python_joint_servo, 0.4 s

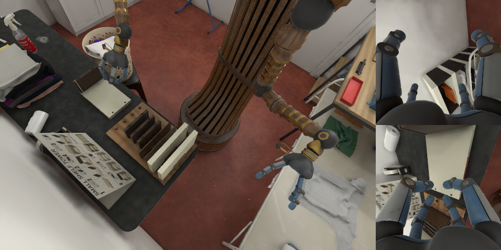R joints 57 90 -137 110 17 -31 -45, 681 -331 898, 56 14 -82, -73 56 -40, 41, tips 0 -30 179, 30 0 178, 0 30 179, -30 0 179. L joints 26 -8 49 123 53 -85 -21, 380 662 1001, 81 14 -57, -40 -59 -71, 195, tips 0 110 179, 110 0 179, 0 -110 179, -110 0 179. Torso joints 479. Base. Camera 823 462 1803, -34 -29 -90, -80 60 10
right.servo_j([1.003, 1.569, -2.394, 1.915, 0.295, -0.549, -0.791])
right.gripper.move(0.041)
right.move_thumb(0.000, -0.030, 0.179)
right.move_index(0.030, 0.000, 0.178)
right.move_middle(0.000, 0.030, 0.179)
right.move_ring(-0.030, 0.000, 0.179)
left.servo_j([0.462, -0.136, 0.855, 2.138, 0.930, -1.491, -0.374])
left.gripper.move(0.195)
left.move_thumb(0.000, 0.110, 0.179)
left.move_index(0.110, 0.000, 0.179)
left.move_middle(0.000, -0.110, 0.179)
left.move_ring(-0.110, 0.000, 0.179)
torso.move(0.479)
base.move(0.000, 0.000, 0.000)

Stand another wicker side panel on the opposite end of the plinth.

right.servo_j([0.748, 1.589, -2.287, 1.886, 0.815, -0.720, -1.016])
left.servo_j([0.463, -0.134, 0.857, 2.137, 0.932, -1.493, -0.376])
